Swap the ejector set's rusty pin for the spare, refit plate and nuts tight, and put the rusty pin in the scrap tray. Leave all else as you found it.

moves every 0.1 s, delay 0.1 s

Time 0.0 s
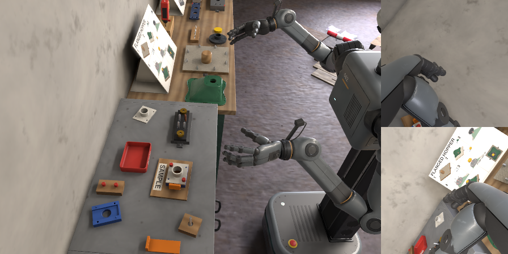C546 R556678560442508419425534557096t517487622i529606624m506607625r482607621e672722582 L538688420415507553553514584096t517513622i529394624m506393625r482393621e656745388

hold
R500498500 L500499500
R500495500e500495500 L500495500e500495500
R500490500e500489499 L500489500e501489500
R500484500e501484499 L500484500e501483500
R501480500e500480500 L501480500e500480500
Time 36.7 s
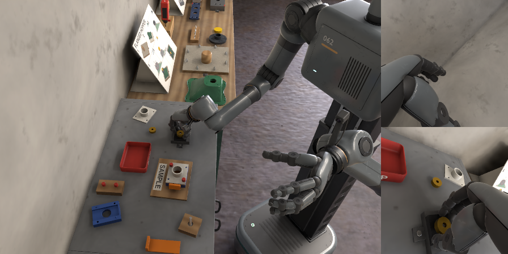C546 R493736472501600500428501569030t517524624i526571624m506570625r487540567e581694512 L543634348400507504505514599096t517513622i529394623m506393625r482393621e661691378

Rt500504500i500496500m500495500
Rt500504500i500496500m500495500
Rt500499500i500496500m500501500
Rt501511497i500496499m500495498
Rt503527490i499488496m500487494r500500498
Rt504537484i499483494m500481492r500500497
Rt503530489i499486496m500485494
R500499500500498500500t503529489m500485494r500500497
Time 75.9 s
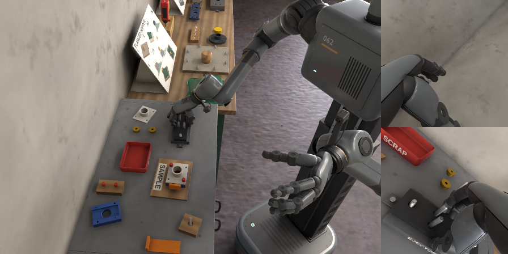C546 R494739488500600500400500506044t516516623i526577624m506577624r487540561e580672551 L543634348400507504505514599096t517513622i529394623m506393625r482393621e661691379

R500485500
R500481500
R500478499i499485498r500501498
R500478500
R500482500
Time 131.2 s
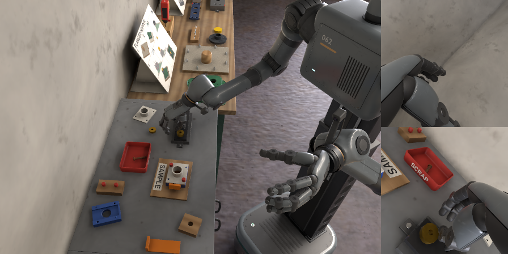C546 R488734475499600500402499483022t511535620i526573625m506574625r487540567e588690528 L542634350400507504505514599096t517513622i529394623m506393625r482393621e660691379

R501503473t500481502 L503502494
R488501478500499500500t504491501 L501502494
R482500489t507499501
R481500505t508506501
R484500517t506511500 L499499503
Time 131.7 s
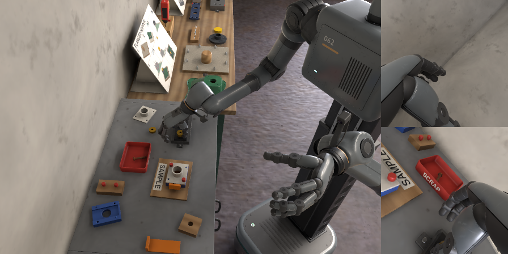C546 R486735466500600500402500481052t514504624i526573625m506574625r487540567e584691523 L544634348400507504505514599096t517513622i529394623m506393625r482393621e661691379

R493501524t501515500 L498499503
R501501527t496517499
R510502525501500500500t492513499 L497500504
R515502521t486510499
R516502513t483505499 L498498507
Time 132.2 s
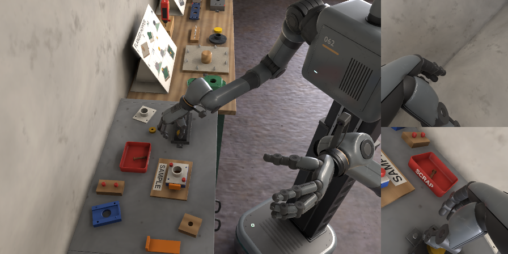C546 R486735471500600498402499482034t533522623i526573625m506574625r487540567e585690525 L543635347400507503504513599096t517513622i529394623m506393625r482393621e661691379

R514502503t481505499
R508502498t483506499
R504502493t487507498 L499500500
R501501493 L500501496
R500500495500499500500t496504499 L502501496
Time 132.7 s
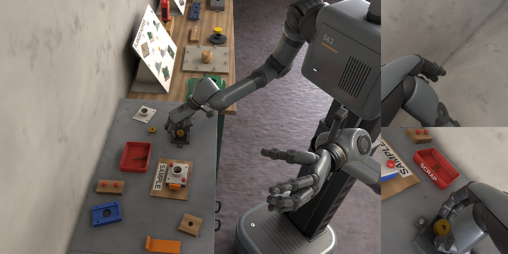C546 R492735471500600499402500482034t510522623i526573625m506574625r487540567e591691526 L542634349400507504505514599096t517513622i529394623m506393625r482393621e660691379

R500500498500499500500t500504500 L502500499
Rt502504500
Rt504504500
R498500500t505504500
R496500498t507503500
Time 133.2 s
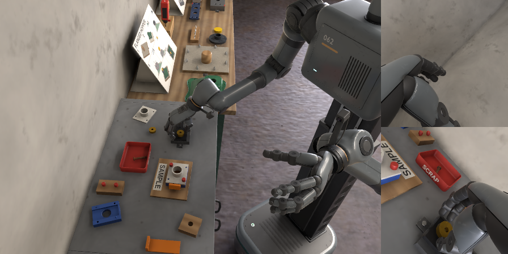C546 R492735470500600500402500481035t509521623i526573625m506574625r487540567e591691526 L543634349400507504505514599096t517513622i529394623m506393625r482393621e661691379

R494500493t508504500
R491500489t508505500 L498500500
R485500490t507507500
R481500495t504508499
R482500505
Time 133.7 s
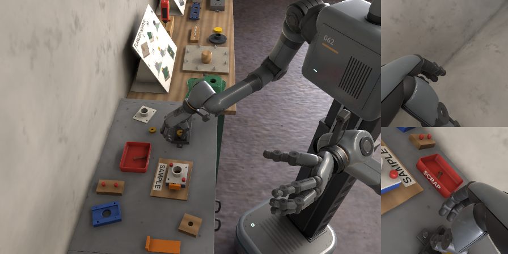C546 R487735466500600499402500481035t519522624i526573625m506574625r487540567e586692523 L543634348400507504505514599096t517513622i529394623m506393625r482393621e661691379

R486500514t499502500
R496500520t498497501e499495513
R505500522t496495501
R514502518t495491501 L500500502
R520503509t495487501
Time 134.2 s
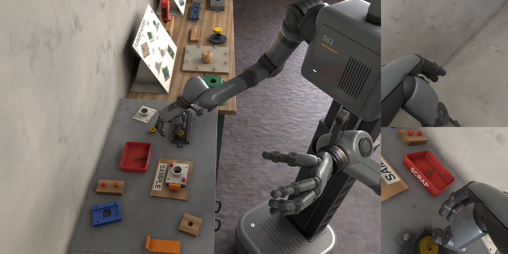C546 R483735474499600499402499481025t519532622i526573625m506574625r487540567e583690526 L543634348400507504505514599096t517513622i529394623m506393625r482393621e661691379

R522503497t497483502
R520502486t500483502 L503499499
R510500477t503488501 L503500497
R499500476 L501501496
R489501483t502499500
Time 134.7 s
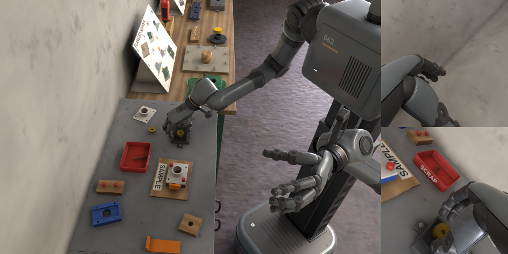C546 R490735470500600499402499481043t515513624i526573625m506574625r487540567e589691526 L544634349400507504505514599096t517513622i529394623m506393625r482393621e660691380

R483501493t502504500
R482500506t501507500
R485499515t500509500
R493500521t496509500
R501500525t493507499 L499499502
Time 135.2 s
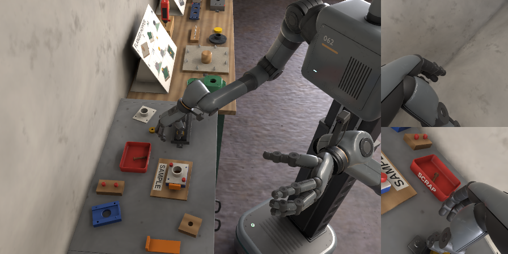C546 R483735468500600499402500481036t524520624i526573625m506574625r487540567e582691523 L544634348400507504505514599096t517513622i529394623m506393625r482393621e661691379

R512501522t491500500
R520502515t491493501 L500499504
R523503501t493486502
R520502487t497484502
R510500478t501487501 L503500496
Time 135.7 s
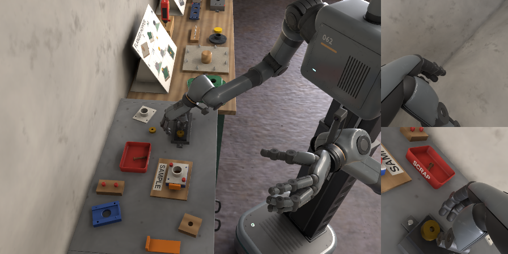C546 R489736475500600500402500482031t511525623i526573625m506574625r487540567e589690528 L542634350400507504505514599096t517513622i529394623m506393625r482393621e660691379

R499500475t504492501 L501501496
R489501481t505497500
R483501491t505502500 L499500500
R482500504t503505500
R484499514t502508500 L499500502
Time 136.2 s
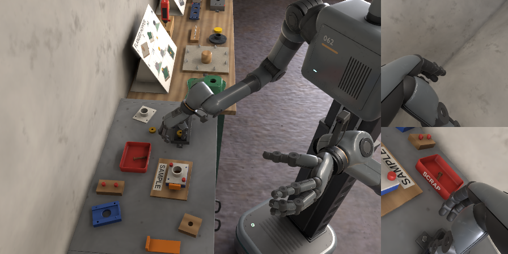C546 R486736466500600499402500481045t517511624i526573625m506574625r487540567e585692522 L543634348400507504505514599096t517513622i529394623m506393625r482393621e661691380

R492500521t498509500
R500501525t495509499
R510501525t489504499e512495518 L499499504
R519502518t491495500 L500498505
R523503505t490487502
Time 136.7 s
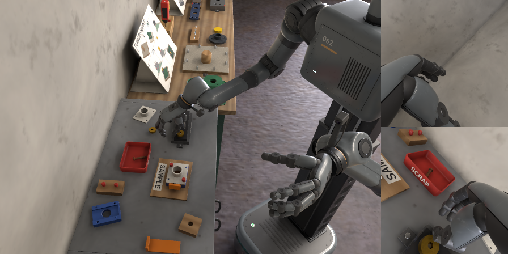C546 R484735474499600499402499482022t521535621i526573625m506574625r487540567e584690526 L542634348400507504505514599096t517513622i529394623m506393625r482393621e661692380

R523504493t492481503
R520504487t495475505
R517504487500497499500t498470505 L503500496
R516505490500488498500t503468505 L504500496
R513508496500476498500t507472504 L503500497
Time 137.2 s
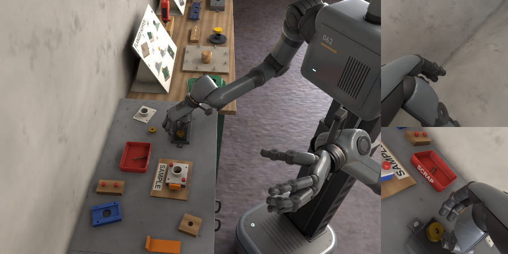C546 R491734472499600500402499478032t506525622i526573625m506574625r487540567e590690527 L543634349400507504505514599096t517513622i529394623m506393625r482393621e660692380

R504503501499466500500t509494501
R501501504499460500500t506508500
R500499504499457500500t504513500
R501498503499457500500t501510500 L499500501
R501498501499461500500
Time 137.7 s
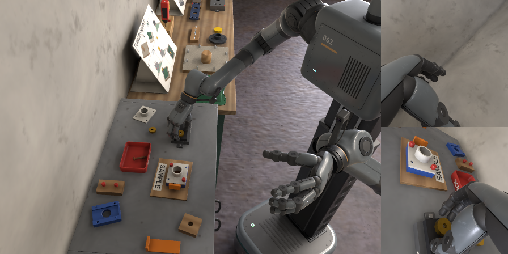C546 R493736472499600500439500421040t516517624i526573625m506574625r487540567e578677546 L543634349400507504505514599096t517513622i529394623m506393625r482393621e661692379

R501499500500467499500
R500499500500480499500
hold
R501500502499499500500 L500499502
hold
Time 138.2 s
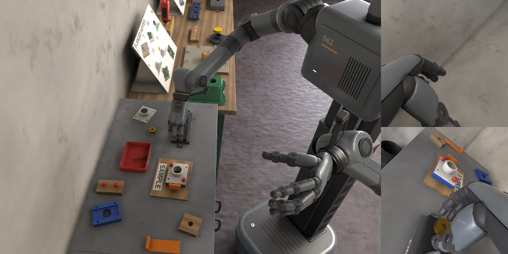C546 R493736472500600500474500404035t517522624i526573625m506574625r487540567e563664551 L543634348400507504505514599096t517513622i529394623m506393625r482393621e661692380

hold
R501500500t500496500
hold
Rt500503500i499495500m500495500
Rt500504500i499494500
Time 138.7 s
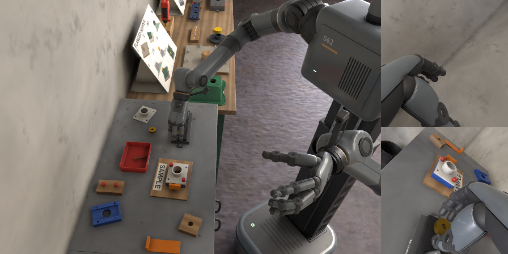C546 R493735472500600499473499404035t517522624i526573625m506574625r487540567e564664551 L543634348400507504505514599096t517513622i529394623m506393625r482393621e660692380

Rt500505500i499494500m500495500
Rt500504500i499494500m500495500
Rt500504500i500498500m500495500
Rt501504499i500496499m500498499
Rt502521493i499488496m500491496r500500498
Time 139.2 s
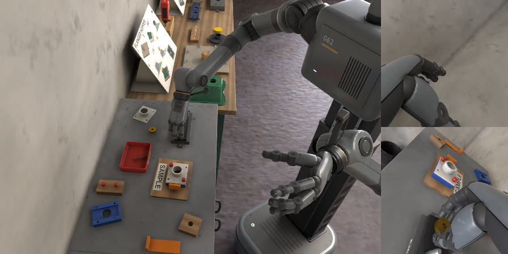C546 R494735472500600499473499404024t517526624i525567625m506567625r487540567e564664552 L543634348400507504505514599096t517513622i529394623m506393625r482393621e660692380

Rt504536484i498481493m500484492r500500497
R500500500500502500500t505541480i498478492m500480491
R499500500500508500500i498479492m500480491r500500497
R499499499500513500500i498478491m500479490r500500497
R499500500500515500500t506540480
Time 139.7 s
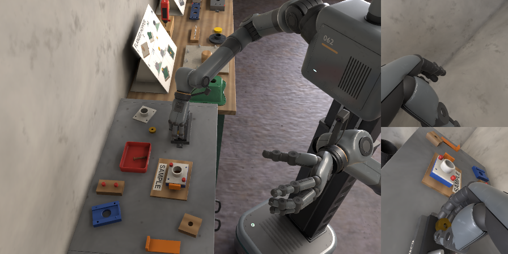C546 R494736472500600499466499406019t515530623i525564624m506567624r487540563e565665552 L543634349400507504505514599096t517513622i529394623m506393625r482393621e660692380

R498500500500514500500t508540480i498479492m500478490r500500497
R498500500500510500500
R497500501500507501500
R498500501500506501500t511541479r500501498
R498500500501506500500
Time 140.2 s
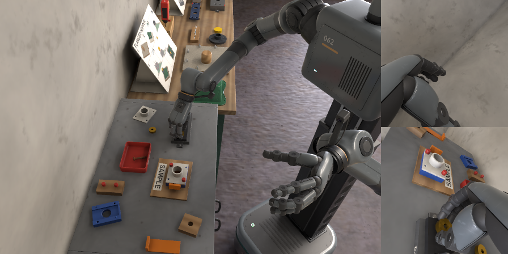C546 R494736472500600499449499414019t513529623i525563624m506567624r487540559e571668551 L543634348400507504505514599096t517513622i529394623m506393625r482393621e660692380

R498500500501505500500
R498500501500505500500t512541480r500501499
R498500501500506500500
R498500501500506500500
R498500501500506500500
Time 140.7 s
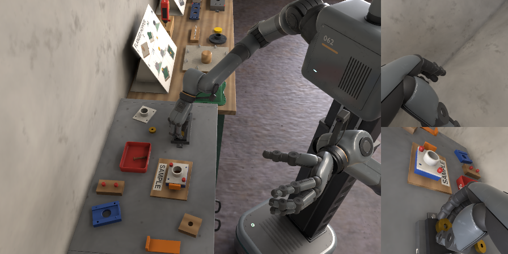C546 R494736472500600499441500419019t512529623i525563624m506567624r487542557e573671550 L543634348400507504505514599096t517513622i529394623m506393625r482393621e660692380

R498500501500506501500t514541479r500501499
R498500501500506501500
R499500500500499499500
hold
R500500500500499500500
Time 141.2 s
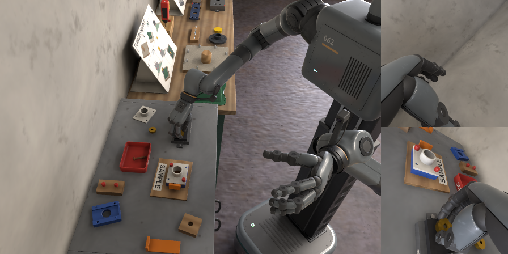C546 R494736472501600499438500421019t514529623i525563624m506567624r486543556e575673549 L543634348400507504505514599096t517513622i529394623m506393625r482393621e660692380

hold
hold
R500500500500505500500
R500500500500508500500
R500500500500506500500t513541478
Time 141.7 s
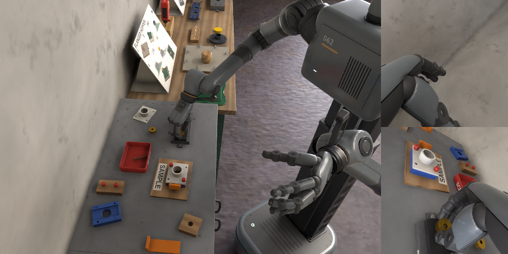C546 R494736472500600499435499424019t514529623i525563624m506567624r486543556e575673549 L543634348400507504505514599096t517513622i529394623m506393625r482393621e660692380

hold
hold
R500501500t511532487i499484494m500483493
Rt504512497i499494498m500494498
Rt499500500i500501500m500501500
R500500500t499499500m500501500
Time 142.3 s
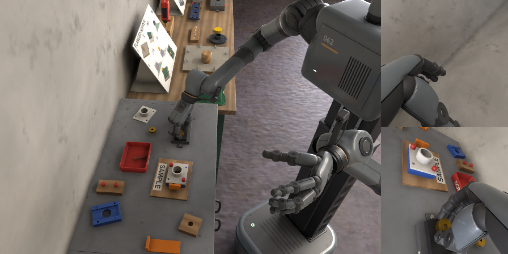C546 R494736472500600499433499425021t514528623i525564624m506568624r486543556e577674548 L543634348400507504505514599096t517513622i529394623m506393625r482393621e660692380

Rt500499500i500502500m500501500
R500498501t501499500i500502500m500502500
R500489501t501494500i501506500m500505500r500499502
R498479501500501500500t502489500i501512500m500511500r500499505
R488474504500506500500t502492500i501510500m500508500r500497506
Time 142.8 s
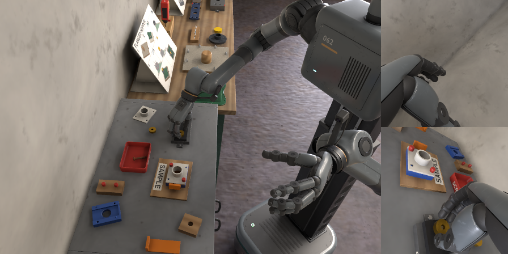C546 R494732472500600499433499426031t514523623i526569625m506572625r487542557e577674549 L543634348400507504505514599096t517513622i529394623m506393625r482393621e660692380

R475474509500511500500t502496500i500505500m500503500r500498507
R463483513501516500500m500498500r500499505
R456495517501519499500i500499500
R453500518501521500500r500500502
R454503517501520501500
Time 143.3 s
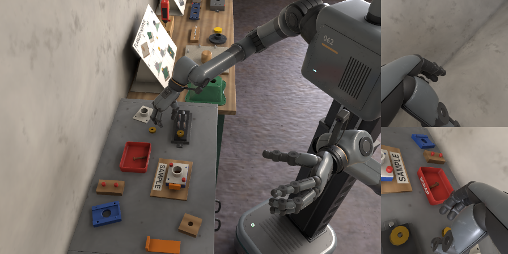C546 R477724479501600499416500446043t516517623i526576625m506577625r487540566e571674546 L543634348400507504505514599096t517513622i529394623m506393625r482393621e660692380

R466515513501516501500
R479528508500510500500
R491529504500505500500
R498523501
R500513500
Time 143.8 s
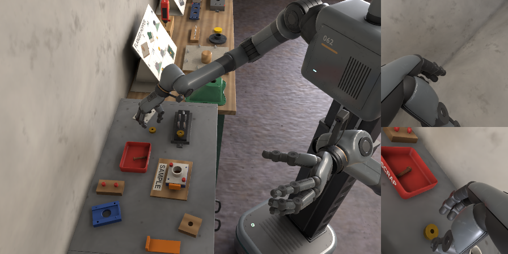C546 R463734484501600500406501466043t516517623i526576625m506576625r487540567e564679536 L543634348400507504505514599096t517513622i529394623m506393625r482393621e660692380

hold
hold
hold
R502507499
R503514499500499501500
R502517499
